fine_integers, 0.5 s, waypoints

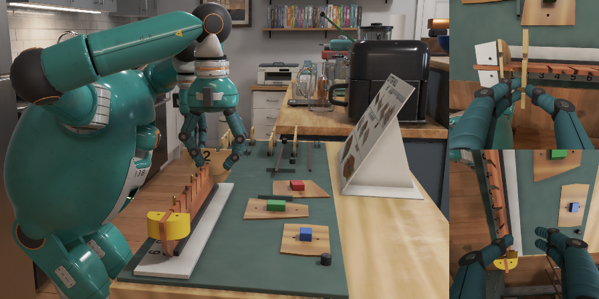R 435 -466 166, 2 1 -100, 100 0 2, 34, tips 0 -26 145, 12 25 146, -12 25 147. L 349 -247 127, 2 8 -100, -1 -100 -8, 1, tips 0 9 145, 12 -9 146, -12 -9 146. Base. Camera 597 -1305 384, -16 96 -23, 99 17 0
43525,-46620,16635,22152,22171,265,3445,0,-2614,14500,1151,2548,14639,-1151,2533,14702,34889,-24705,12706,-30622,214,-359,58,0,886,14479,1152,-905,14603,-1152,-857,14624,0,0,0

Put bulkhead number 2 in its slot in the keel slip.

43552,-46650,16590,22154,22173,264,3422,0,-2631,14500,1151,2512,14613,-1151,2487,14617,34954,-24697,10596,-30664,209,-497,0,0,-610,13764,1151,226,14145,-1151,390,14071,-1,19,1
